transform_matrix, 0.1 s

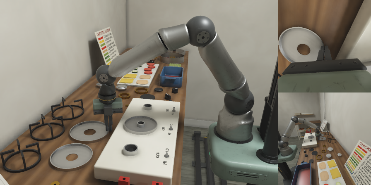R 556 176 17, 0 0 -100, -94 -34 0, 2. Base. Camera 277 986 518, 17 -91 -38, -98 -19 1
matrix: 0.344 -0.939 -0.003 0.556 -0.939 -0.344 -0.002 0.176 0.001 0.003 -1.000 0.017; gripper: 0.002
base: 0.000 0.000 0.000

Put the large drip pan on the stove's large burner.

matrix: 0.344 -0.939 -0.003 0.556 -0.939 -0.344 -0.001 0.176 0.000 0.003 -1.000 0.017; gripper: 0.000
